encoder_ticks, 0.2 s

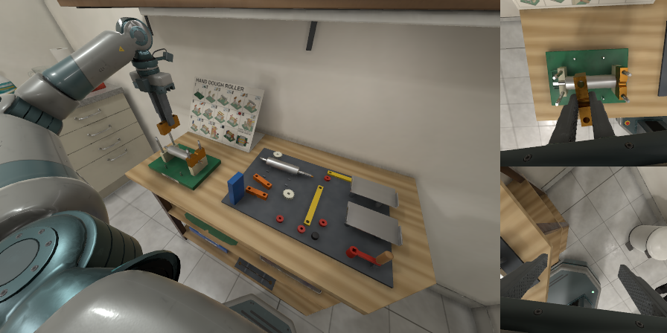R joints 73 80 -50 127 -78 110 -88, 405 -444 185, 0 0 -100, -69 -72 0, 128. L joints 97 81 -73 98 -85 113 24, 474 592 228, 0 -1 -100, 11 -99 1, 20. Torso joints 617. Base. Head 29 44. Camera 125 41 546, 63 35 -70, 49 -87 0
2878,2962,1477,3496,1162,3296,1045,128,3150,2966,1216,3160,1079,3335,2325,20,617,0,0,2048,2378,2550

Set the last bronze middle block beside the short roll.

2878,2963,1476,3496,1162,3296,1045,128,3134,2985,1217,3078,1034,3330,2152,0,617,0,0,2048,2377,2550
